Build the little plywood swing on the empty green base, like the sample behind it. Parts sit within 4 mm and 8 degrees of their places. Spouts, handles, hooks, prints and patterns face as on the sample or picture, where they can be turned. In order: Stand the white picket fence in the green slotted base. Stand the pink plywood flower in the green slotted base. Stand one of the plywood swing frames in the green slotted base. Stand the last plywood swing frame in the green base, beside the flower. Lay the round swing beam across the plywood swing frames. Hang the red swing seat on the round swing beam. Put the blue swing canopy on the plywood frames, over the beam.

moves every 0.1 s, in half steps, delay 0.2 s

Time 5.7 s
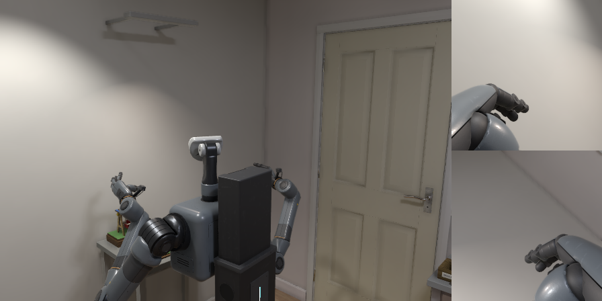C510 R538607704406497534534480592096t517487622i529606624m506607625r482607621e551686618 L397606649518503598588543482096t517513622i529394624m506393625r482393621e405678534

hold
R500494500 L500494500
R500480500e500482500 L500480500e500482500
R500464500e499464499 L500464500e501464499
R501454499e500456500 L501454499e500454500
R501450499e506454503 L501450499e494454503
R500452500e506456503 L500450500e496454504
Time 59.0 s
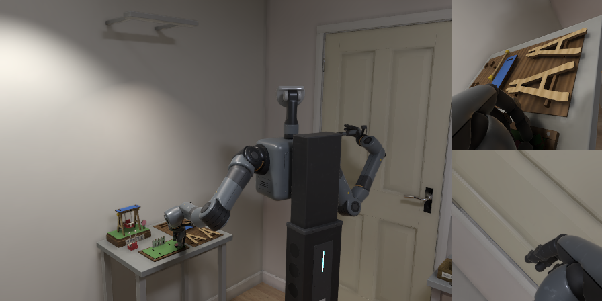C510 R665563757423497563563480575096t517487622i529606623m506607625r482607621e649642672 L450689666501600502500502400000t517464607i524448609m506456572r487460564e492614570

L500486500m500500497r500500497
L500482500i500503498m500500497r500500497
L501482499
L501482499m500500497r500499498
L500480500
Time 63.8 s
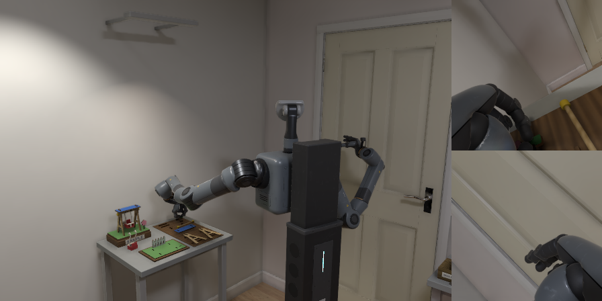C510 R665578757423497563563480575096t517487622i529606623m506607625r482607621e649657672 L438685750503600501442503419000t517464607i524448609m506455565r487458558e465625658

L499506499
hold
hold
Lt501497499
Lt500499500i500501500
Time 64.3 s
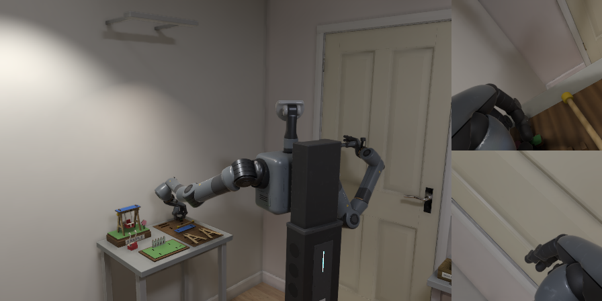C510 R665578757423497563563480575096t517487622i529606624m506607625r482607621e649657672 L437689751503600501441502419000t517464607i524448609m506455565r487458558e467624661

Lt500501500i500499500
L499498501t500502500i500498500
L497488503t500503500i500497500
L496474504t500506500i501492500m500501503r500501503
L492460506t500504500i501492500m500500506r500501505
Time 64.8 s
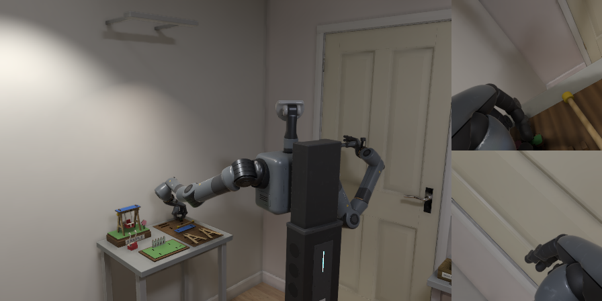C510 R665578757423497563563480575096t517487622i529606623m506607625r482607621e649657672 L437688752503600501442502419000t517465607i525446609m506455565r487458558e467624661

L492454509t500502500m500500506r500501506
L494470506m500500506r500501505
L499488501r500500504
Lm500500503
hold
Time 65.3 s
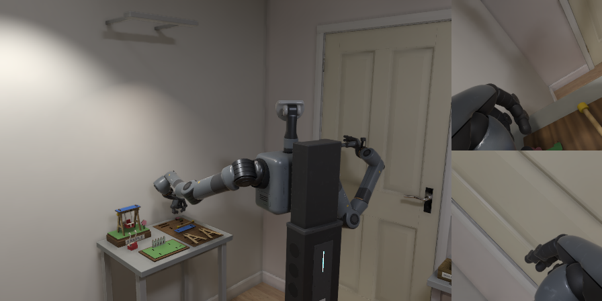C510 R665578757423497563563480575096t517487622i529606624m506607625r482607621e649657672 L436679753502600501442502419005t517469607i525438609m506456573r487460565e465621662

L500500500m500500501
R500504500
R500512500e500512500 Le496508499
R500520500e503522500 L500498500e494518494
R500526500e504528501 Le493524493
R500530500e501532501 Le491526492
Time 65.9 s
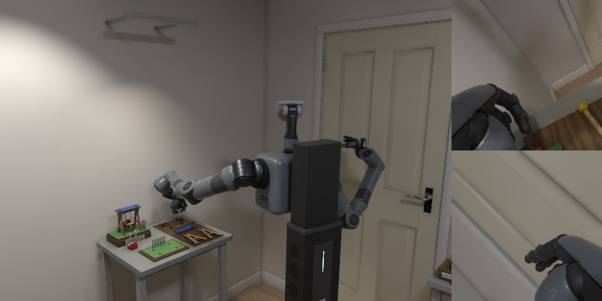C510 R665580757423497563563480575096t517487622i529606623m506607625r482607621e648660671 L436680753503600501441502419005t517469607i525438609m506456575r487459566e465623661

R500534500e501536501 Le490528493
R500538500e503540500 Le491530494
R500538500e503538500 Le491528494
R500534500e501536501 L500500500e493526496
R501530499e500532500 Le494522497
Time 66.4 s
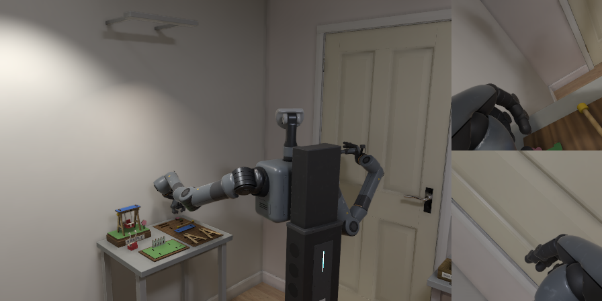C510 R665590757423497563563480575096t517487622i529606623m506607625r482607621e649670672 L436679753503600501442502419005t517469607i525438609m506456575r487459566e462631659

R501526499e500526500 Le496518499
R500520500e500520500 Le497514500
R500510500e500510500 L500500500
hold
hold
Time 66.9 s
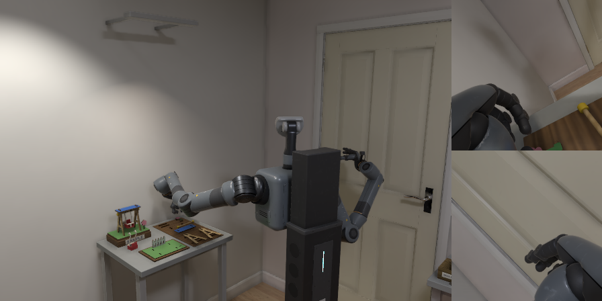C510 R665597757423497563563480575096t517487622i529606624m506607625r482607621e649676672 L436679753503600501442502419005t517469607i525438609m506456575r487459566e461635659

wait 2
Lt500502503i500496505m500500503
Lt499513512i501484514m500497519
Lt499527516i503467516m500476541
Lt500537512i503462509m500453544
Lt501531504i502475501m500441530
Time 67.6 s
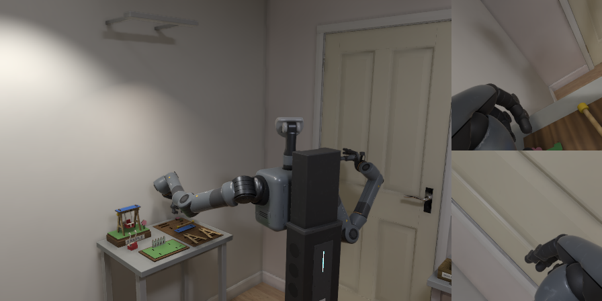C510 R665597757423497563563480575096t517487622i529606623m506607625r482607621e649676672 L436679753503600501442502419017t517476615i526428619m506456586r487459566e461635659

Lt501519498m500464510
Li500495499m500478501
Lm500492499
hold
hold
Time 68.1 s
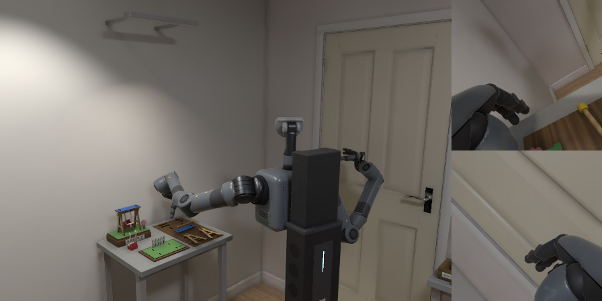C510 R665597757423497563563480575096t517487622i529606623m506607625r482607621e649676672 L436679753503600501442502419096t517511622i529396624m506399625r487459566e461635659

L494480503497490503500t500490502i500503501m500503500
L490464507497482506500t500485502i499509501m500509500
L492480506499482504500t500483502i499511501m500512500
L494506503499486501500t500487500i499510500m500512500
L496512501499492501500t500489500i499509499m500512500
